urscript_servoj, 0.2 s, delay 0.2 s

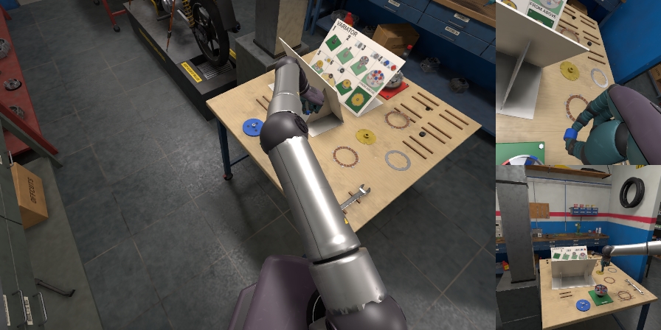R joints -39 79 -48 36 11 70 87, 727 192 221, 0 0 -100, 45 -90 0, 2, tips 15 36 124, 16 61 126, 6 44 68, -10 41 60, -22 40 55. Torso joints 876. Base. Camera 9 180 907, 50 18 -85, 34 -94 0
servoj([-0.6773, 1.3875, -0.8394, 0.6344, 0.1853, 1.2214, 1.5179])
rq_move(251)
set_thumb([0.015, 0.036, 0.124])
set_index([0.016, 0.061, 0.126])
set_middle([0.006, 0.044, 0.068])
set_ring([-0.010, 0.041, 0.060])
set_little([-0.022, 0.040, 0.055])
set_torso([0.876])
set_base([0.000, 0.000, 0.0000])

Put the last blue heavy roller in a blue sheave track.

servoj([-0.7204, 1.3732, -0.8238, 0.7052, 0.1743, 1.1175, 1.4460])
rq_move(255)
set_thumb([0.016, 0.042, 0.123])
set_index([0.016, 0.055, 0.124])
set_ring([-0.011, 0.041, 0.060])
set_little([-0.021, 0.040, 0.056])
